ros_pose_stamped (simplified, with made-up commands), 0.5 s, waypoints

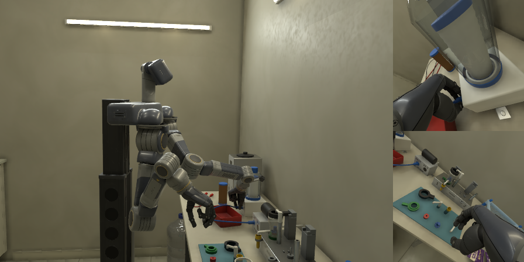R 268 -370 194, 1 0 -100, 99 16 1, 23, tips 15 28 124, 24 66 126, 7 66 125, -10 40 66, -21 40 59. L 474 236 47, 5 4 -100, 35 -94 -2, 7, tips 12 -39 122, 24 -60 127, 5 -61 127, -10 -43 56, -22 -41 51. Base. Camera 274 -1431 622, -2 99 -10, 100 3 2
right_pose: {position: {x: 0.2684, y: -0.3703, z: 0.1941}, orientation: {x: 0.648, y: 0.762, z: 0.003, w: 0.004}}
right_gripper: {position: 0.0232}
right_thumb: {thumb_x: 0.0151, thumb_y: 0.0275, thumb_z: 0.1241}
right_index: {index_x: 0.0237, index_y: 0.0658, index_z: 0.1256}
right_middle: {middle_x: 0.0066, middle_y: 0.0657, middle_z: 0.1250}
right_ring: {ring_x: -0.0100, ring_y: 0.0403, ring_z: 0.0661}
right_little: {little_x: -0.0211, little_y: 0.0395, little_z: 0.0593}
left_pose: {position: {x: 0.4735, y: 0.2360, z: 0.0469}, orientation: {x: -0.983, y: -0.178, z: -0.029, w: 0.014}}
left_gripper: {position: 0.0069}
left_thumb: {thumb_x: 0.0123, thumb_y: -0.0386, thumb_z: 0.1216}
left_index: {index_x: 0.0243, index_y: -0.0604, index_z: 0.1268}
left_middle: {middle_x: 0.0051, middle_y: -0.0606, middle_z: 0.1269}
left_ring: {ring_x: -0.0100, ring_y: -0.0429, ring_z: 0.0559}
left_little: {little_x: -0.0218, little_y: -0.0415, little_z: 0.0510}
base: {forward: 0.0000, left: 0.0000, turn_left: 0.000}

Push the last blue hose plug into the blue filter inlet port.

right_pose: {position: {x: 0.2709, y: -0.3707, z: 0.1931}, orientation: {x: 0.648, y: 0.762, z: 0.002, w: 0.003}}
right_gripper: {position: 0.0228}
right_thumb: {thumb_x: 0.0151, thumb_y: 0.0276, thumb_z: 0.1241}
right_index: {index_x: 0.0237, index_y: 0.0659, index_z: 0.1256}
right_middle: {middle_x: 0.0065, middle_y: 0.0655, middle_z: 0.1250}
right_little: {little_x: -0.0208, little_y: 0.0395, little_z: 0.0593}
left_pose: {position: {x: 0.4916, y: 0.2321, z: 0.0497}, orientation: {x: -0.986, y: -0.161, z: -0.042, w: 0.007}}
left_gripper: {position: 0.0000}
left_thumb: {thumb_x: 0.0219, thumb_y: -0.0770, thumb_z: 0.0973}
left_index: {index_x: 0.0172, index_y: -0.0295, index_z: 0.1116}
left_middle: {middle_x: 0.0042, middle_y: -0.0326, middle_z: 0.1103}
left_ring: {ring_x: -0.0101, ring_y: -0.0432, ring_z: 0.0557}
left_little: {little_x: -0.0214, little_y: -0.0415, little_z: 0.0510}
